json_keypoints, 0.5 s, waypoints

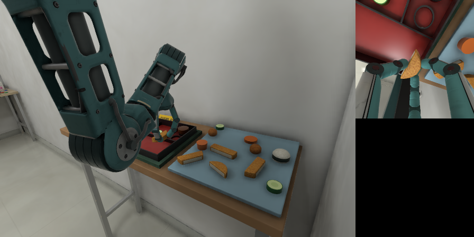R 351 128 74, 0 -1 -100, -7 -100 1, 28, tips 0 -23 152, 19 11 152, -20 11 152. Base. Camera -25 -260 345, 71 60 -38, 61 -78 -9
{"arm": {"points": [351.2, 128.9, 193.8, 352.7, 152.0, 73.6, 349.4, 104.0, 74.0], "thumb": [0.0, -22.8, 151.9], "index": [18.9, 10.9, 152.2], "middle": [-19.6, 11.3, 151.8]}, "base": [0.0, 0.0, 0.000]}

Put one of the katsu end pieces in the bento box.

{"arm": {"points": [354.0, 142.3, 150.5, 354.0, 159.3, 30.5, 354.0, 125.6, 30.5], "thumb": [0.0, -18.9, 150.9], "index": [15.0, 7.0, 150.4], "middle": [-15.9, 8.5, 150.3]}, "base": [-0.1, 0.0, 0.000]}
